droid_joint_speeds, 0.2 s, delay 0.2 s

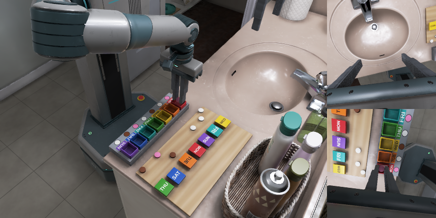R joints 114 25 -114 122 -78 68 -6, 480 -81 69, 0 -1 -100, -99 -11 0, 18. L joints 114 49 -91 106 110 -102 58, 550 283 243, 0 0 -100, 0 -100 0, 128. Torso joints 584. Camera 899 -579 726, -47 48 -74, 71 70 0

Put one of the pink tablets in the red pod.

[0.04, -0.02, -0.05, 0.01, 0.02, -0.05, 0.00, 0.89, 0.00, 0.01, 0.00, 0.00, 0.00, 0.00, 0.00, 0.00, -0.001]
